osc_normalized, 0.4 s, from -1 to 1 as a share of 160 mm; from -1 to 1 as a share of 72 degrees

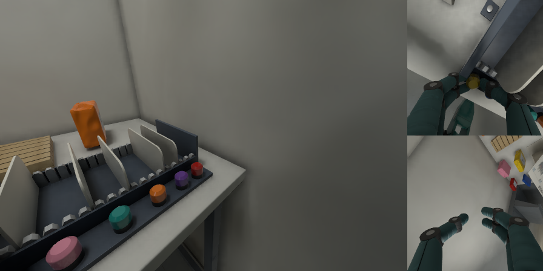R 541 -133 644, 73 46 -50, -66 65 -37, 23, tips 0 -21 145, 12 19 146, -12 20 147. L 336 68 32, 1 -1 -100, 52 -85 1, 13, tips 0 14 143, 12 -17 146, -12 -16 145. Base. Head -45 24. Camera 171 -65 203, 65 -64 -41, -71 -71 0

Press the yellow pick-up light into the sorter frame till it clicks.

[0.000, 0.000, 0.000, 0.000, 0.000, 0.000, 0.64, 0.000, 0.000, 0.000, 0.000, 0.000, 0.000, 0.000, 0.000, 0.000, 0.000, 0.001, 0.060, 0.000, 0.000, 0.000, 1.00, 0.000, 0.138, 0.078, 0.000, -0.116, 0.051, 0.000, -0.117, 0.050, 0.000, 0.000, 0.000, 0.000, 0.000]
